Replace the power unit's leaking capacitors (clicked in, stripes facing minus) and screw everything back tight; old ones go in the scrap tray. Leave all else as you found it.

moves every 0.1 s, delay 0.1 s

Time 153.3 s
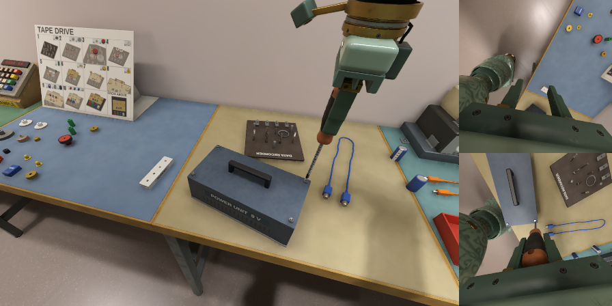C543 R542551311500600500549500587032e603503272 L410539303500600500500500600050e373517251 E500543

R500499499499556500500
R500499499499556501500
R499499499500556500500
R500500499500556500500
R500500499499556500500e499499500
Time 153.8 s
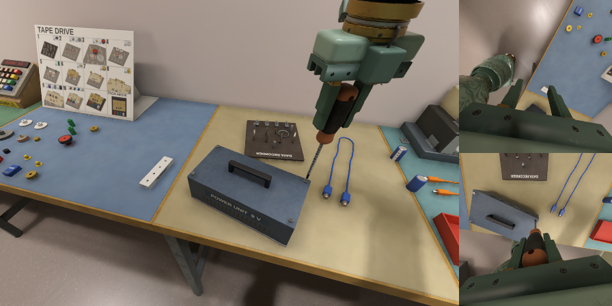C543 R542551311500600500600500505032e604505273 L410539303500600500500500600050e373517251 E500543

R500499500499556500500
R499499500500556500500
R499500500500556500500
R500499499499556500500
R500499499499556500500
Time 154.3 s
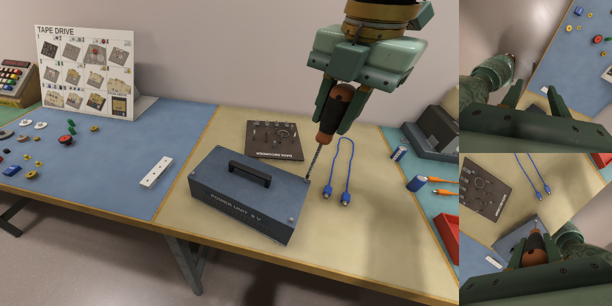C543 R542551311500600500557500418032e604506274 L410539303500600500500500600050e373517251 E500543

R500500500499556500500
R500500500499554500500
R500499500500544500500
R500499499500532500500
R500499499500518500500
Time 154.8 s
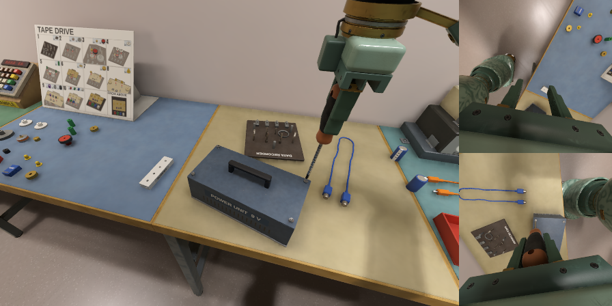C543 R542551311500600500471500404032e604508275 L410539303500600500500500600050e373517251 E500543

hold
hold
R500499499500500500500
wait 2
R500501499
R501503499
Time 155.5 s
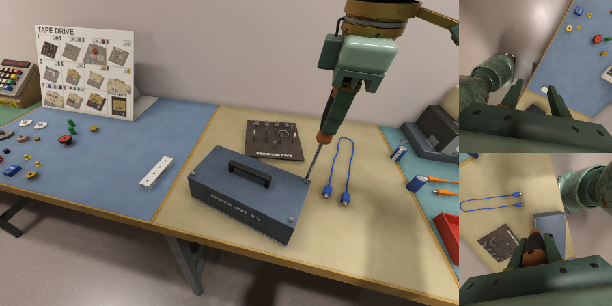C543 R542551311500600500461500408032e604508275 L410539303500600500500500600050e373517251 E500543

R501505499
R500506500500498500500
R500504500500489500500
R500503500500477500500
R500502499501462500500
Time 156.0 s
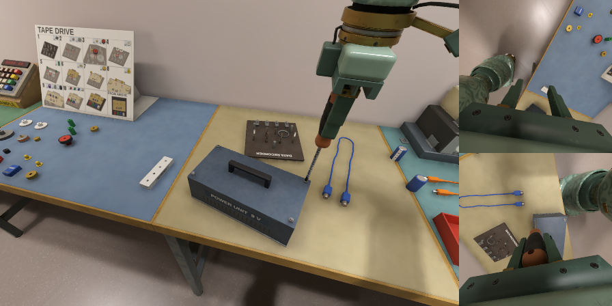C543 R542553311500600500471500404032e604509276 L410539303501600500500500600050e373517251 E500543

R500502499501450500500
R500502500500445500500
R501502500500444500500
R501502500501443500500
R501502499501443500500
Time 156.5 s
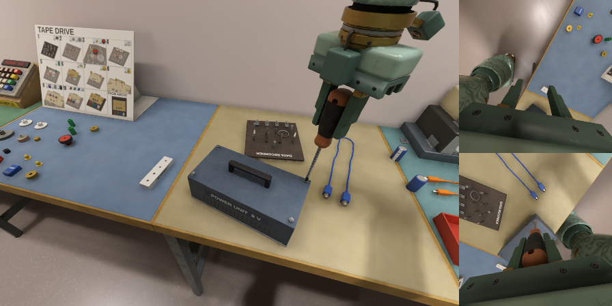C543 R542553311499600500557500418032e604508275 L410539303501600500500500600050e373517251 E500543

R501502500501443500500
R500502500501444500500
R500502500501444500500
R500502500501443500500
R501502501501443500500e499495497
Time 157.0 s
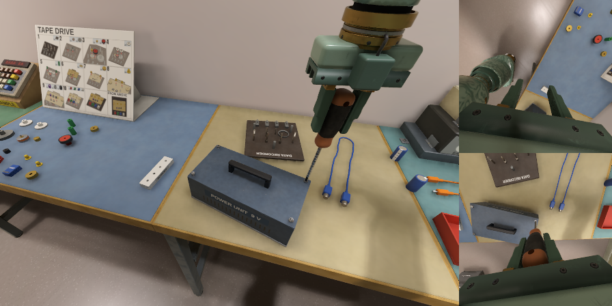C543 R542553311500600500600500505032e604506274 L410539303501600500500500600050e373517251 E500543

R501502501501443500500
R500502501501443500500
R500502501501443500500
R500502501501444500500
R500502500502444501500
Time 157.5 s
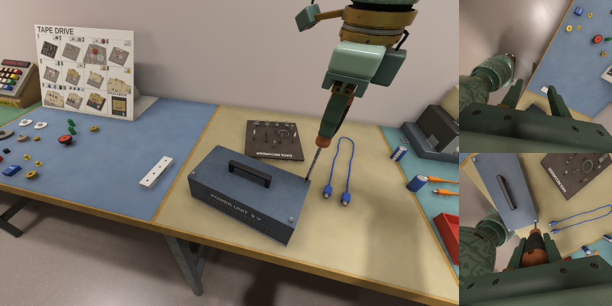C543 R542552311500600499549501587032e603504273 L410539303501600500500500600050e373516251 E500543

R500502500501443501500
R500502501501443501500
R500502501501443500500
R500502501501443500500
R500502501501443501500
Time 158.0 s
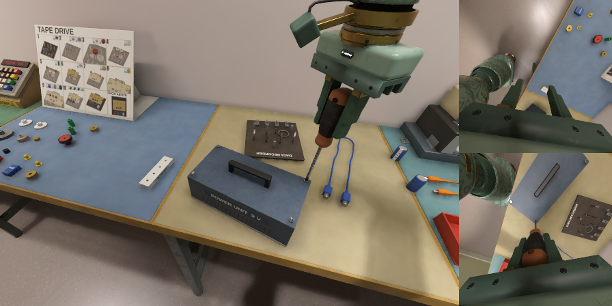C543 R542552311500600500452501588032e603503273 L410539303501600500500500600050e373516251 E500543

R500502501501445501500e500497498
R499502500501455501500
R499501500501467500500
R499497500501481500500
R500493500500495501500
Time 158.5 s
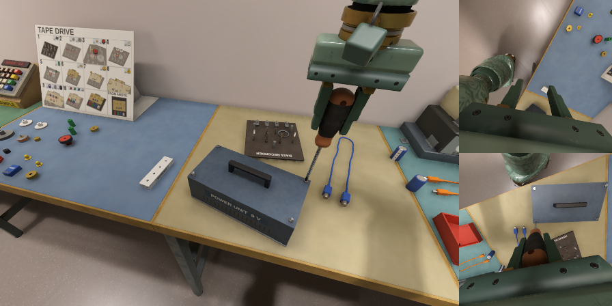C543 R542553311500600500404500528032e603502272 L410539303501600500500500600050e373517251 E500543

R500492500500510501500
R500496499500523500500
R500499499500538500500
R500500499500549500500
R501499499500554500500
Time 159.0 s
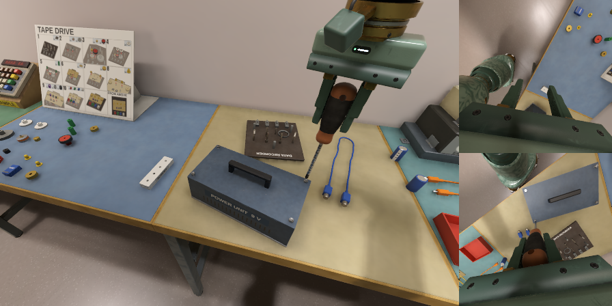C543 R542551311500600500422500563032e603502272 L410539303501600500500500600050e373517251 E500543

R500499499499555500500
R500499500499556500500
R500500500500556500500
R500500499500556500500
R500499498500556500500
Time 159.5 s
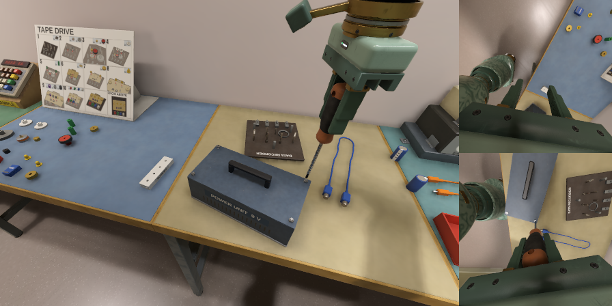C543 R542551311500600500511500599032e603503272 L410539303500600500500500600050e373517251 E500543

R500499499500556500500e500499499
R500500499499556500500
R500500499499556500500
R500499500500556500500
R500499500500556500500
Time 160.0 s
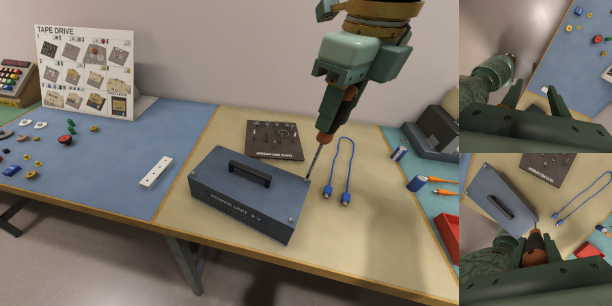C543 R542551311500600500590500544032e603503273 L410539303500600500500500600050e373516251 E500543

R500499499500556500500
R500499499499556500500
R500500499499556500500
R500500499499556500500
R500499499500556500500
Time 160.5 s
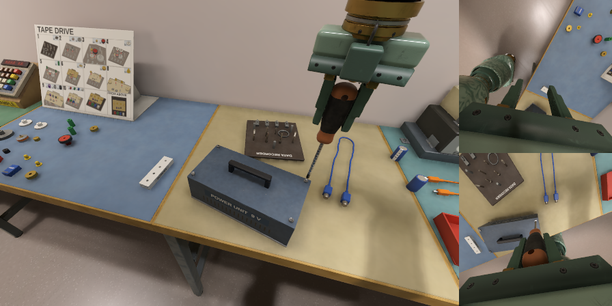C543 R542551311500600500585500447032e604505274 L410539303500600500500500600050e373516251 E500543

R500499500500556500500
R500500500499556500500
R500500500499556500500e500501501
R500499499500554500500
R500499499500544500500
